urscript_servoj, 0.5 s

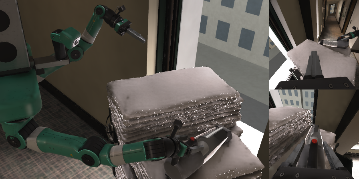R joints 42 86 35 -126 85 -51, 588 -463 1464, 81 35 -47, 39 -92 0, 64. L joints 1 104 43 -135 91 -25, 585 39 1665, 60 -70 -40, -76 -65 0, 0. Torso joints 639. Base. Camera 91 -1163 2256, 29 78 -56, 94 -35 0
servoj([0.7275, 1.4982, 0.6081, -2.2074, 1.4877, -0.8960]) # right
rq_move(51) # right
servoj([0.0205, 1.8231, 0.7458, -2.3538, 1.5907, -0.4315]) # left
rq_move(255) # left
set_torso([0.639])
set_base([0.000, 0.000, 0.0000])

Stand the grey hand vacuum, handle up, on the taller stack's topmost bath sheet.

servoj([0.7185, 1.5011, 0.5955, -2.2197, 1.4737, -0.8996]) # right
rq_move(178) # right
rq_move(254) # left
set_base([0.000, 0.000, 0.0001])
